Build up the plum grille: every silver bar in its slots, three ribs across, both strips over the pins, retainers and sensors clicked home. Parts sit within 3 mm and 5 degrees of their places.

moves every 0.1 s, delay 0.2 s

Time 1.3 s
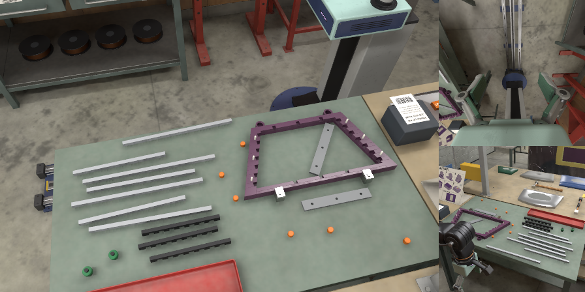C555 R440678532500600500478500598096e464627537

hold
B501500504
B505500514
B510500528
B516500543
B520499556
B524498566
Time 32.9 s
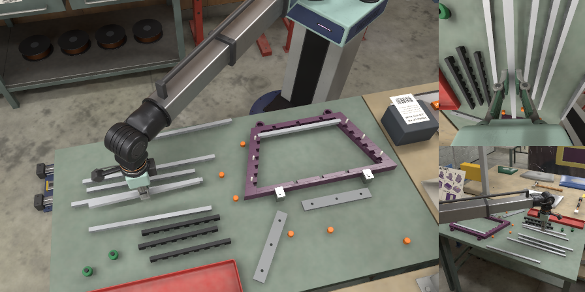C555 R454722369500600500474500597011e469664390

R566498533
R566499533
R566500533
R565500533500501500500
R566500533
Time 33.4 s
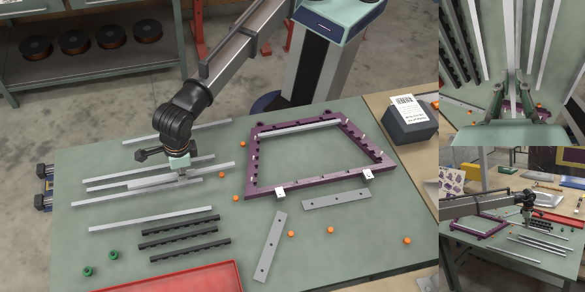C555 R481720383499600500475500597011e497663406

R565500533
R566500533500501499500
R565500533
R566500533
R565500533
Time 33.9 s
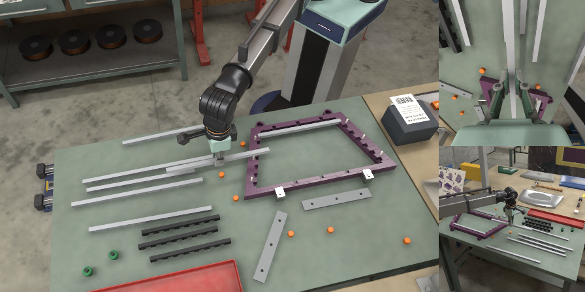C555 R504720394499600500476500597011e515663416

R566500533
R566500533500501500500
R566500534
R565500534
R565500534
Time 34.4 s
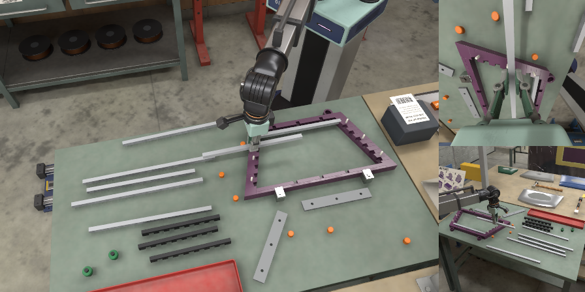C555 R532720407499600499477500597011e543663432

R565501533501501499500
R563505532
R559510529
R548516524
R536518518
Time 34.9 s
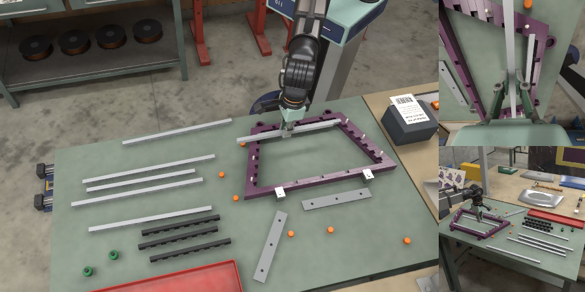C555 R556721420499600500478500598011e564664445

R522514511
hold
hold
R501501501
hold
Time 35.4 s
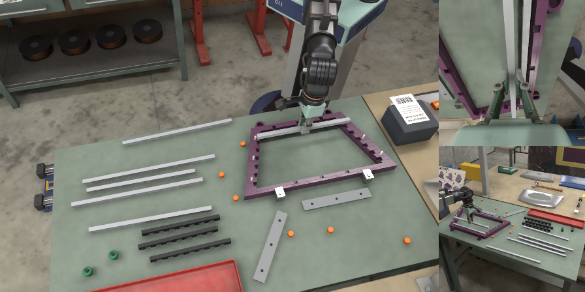C555 R568726425500600500478500598011e571668450

hold
R500506500
R500512500
R500518500
R500521500
R500521500
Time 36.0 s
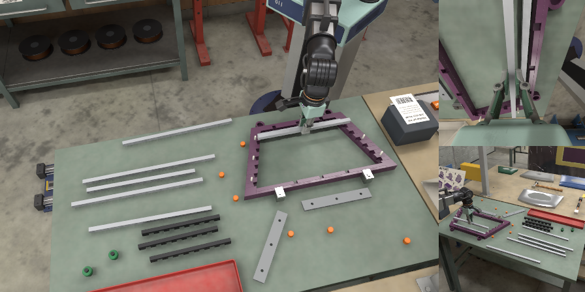C555 R568727426500600500478500598011e571669450

R500519500
R500513500
hold
hold
hold
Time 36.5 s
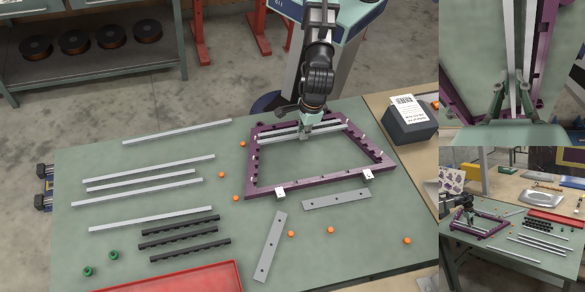C555 R568735426500600500478500598011e571676450

hold
R500500500500500500514
R500500500500500500505
hold
hold
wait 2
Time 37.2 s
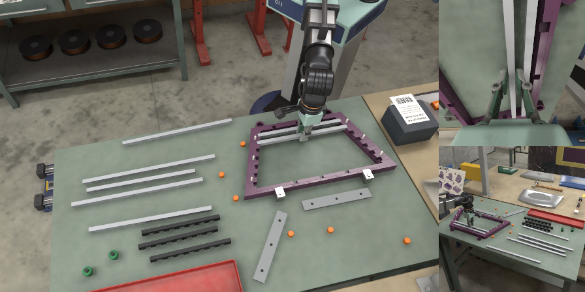C555 R568735426500600500478500598016e571676450

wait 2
R500488500
R499476500
R494464498
R486460496500500500508
R469466490
R453476485
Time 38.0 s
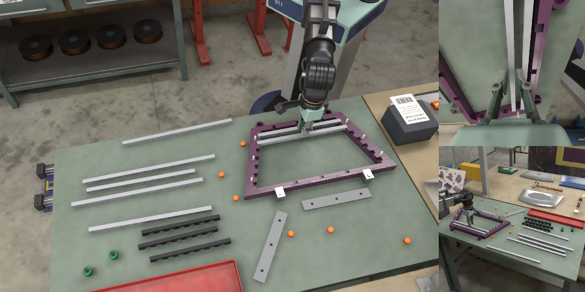C555 R566727425500600500479500598016e570669450

R439487480
R432494478
R429498477
R429499477
R428500477
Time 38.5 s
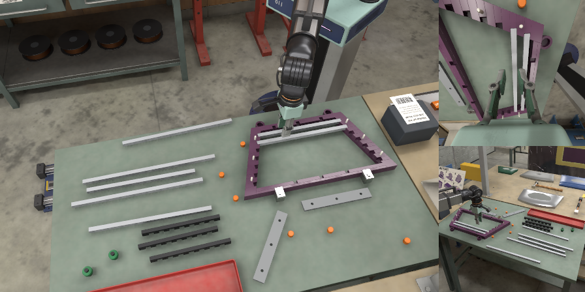C555 R548721419500600500478500598024e557664444

R429500477
R428500477
R429500477
R428500477500501501500
R428500477
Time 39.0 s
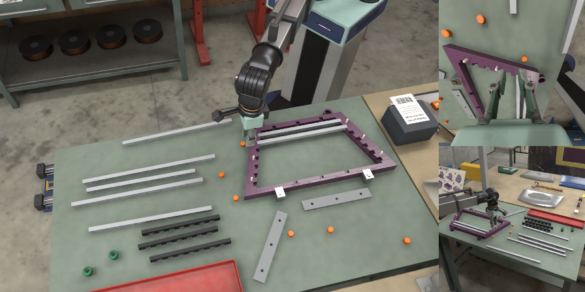C555 R518720410500600500478500598024e528663432

R428500477
R429500477
R429500477
R429500478
R429500477
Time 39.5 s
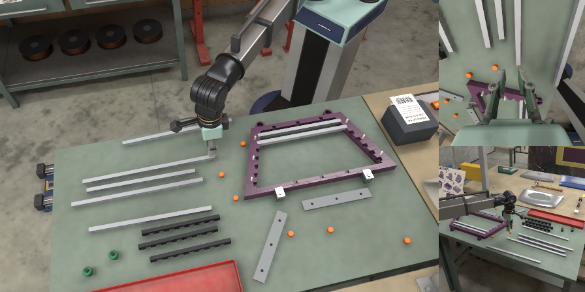C555 R491720401500600500479500598024e504663422

R428500477
R428501477
R429503477
R432508479
R438514480
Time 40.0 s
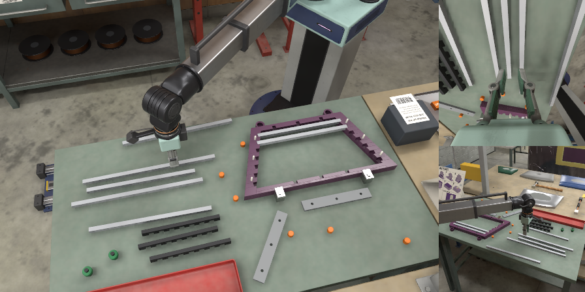C555 R467721393500600500479500598024e484663414

R450520484
R464523488
R479518494
hold
R496505499
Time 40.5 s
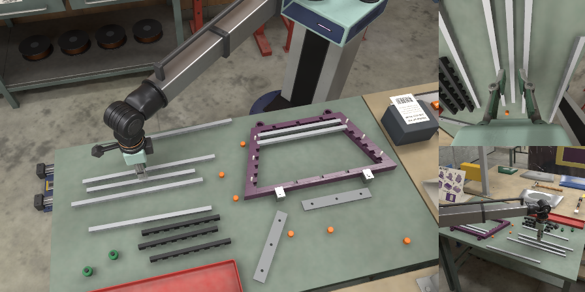C555 R446727387500600500479500598024e463668406

hold
hold
hold
R500506500
R500512500
R500519500
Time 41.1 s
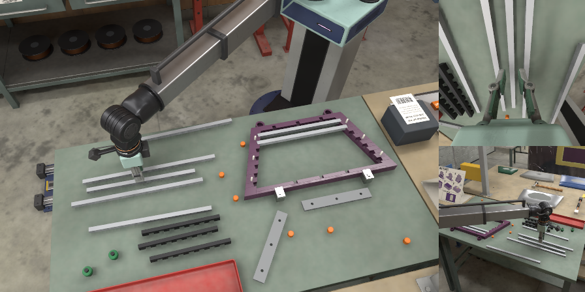C555 R444729386500600500479500598024e460671405

R500522500
R500522500
R500520500
R500514500
hold
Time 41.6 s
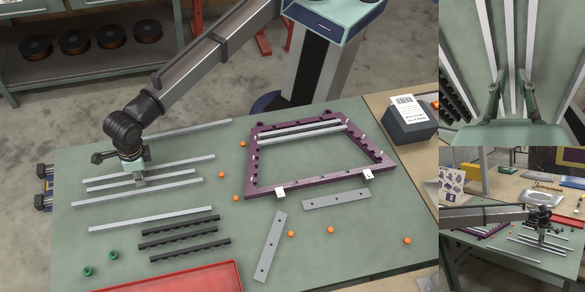C555 R444735386500600500479500598024e460676405

hold
hold
R500501500499500500476
hold
R500500500
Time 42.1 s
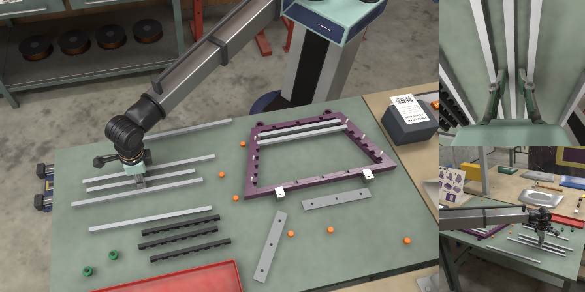C555 R444738386500600500479500598024e460679405

hold
hold
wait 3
R500487500
R500475500
R500464500
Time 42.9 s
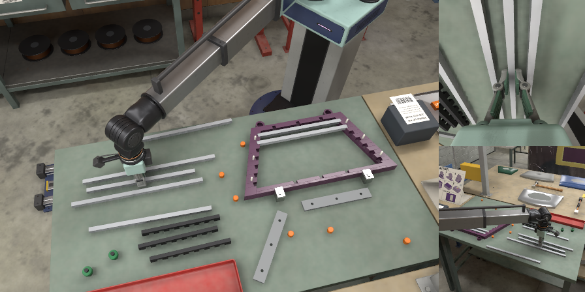C555 R444738386500600499479501598011e460679406

R500463500
R500472500
hold
hold
hold
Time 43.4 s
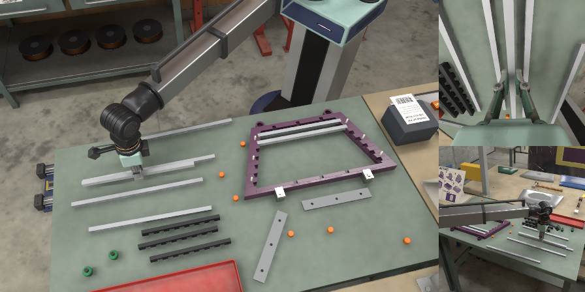C555 R444727386500600499479501598011e460670406

hold
R510495503
R522491506
R540486510
R553485514
R562486517
